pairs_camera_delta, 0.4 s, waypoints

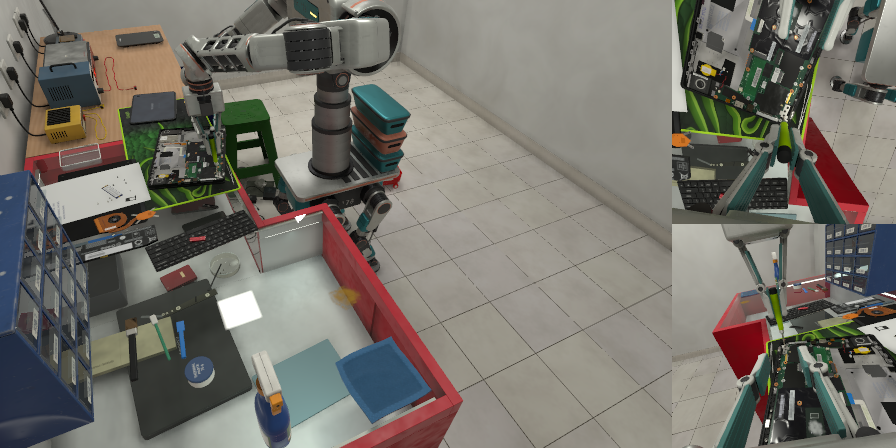R -409 -296 1327, 30 84 -45, -94 19 -29, 42. L -359 -225 1215, -3 73 68, 94 -22 28, 13. Camera 1595, 3 -73 -68

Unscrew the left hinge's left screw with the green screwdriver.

R: position x=+0 y=+0 z=+0 | L: position x=+0 y=-1 z=-1 rotation rx=-1.2 ry=+28.1 rz=+26.0 grip=-13
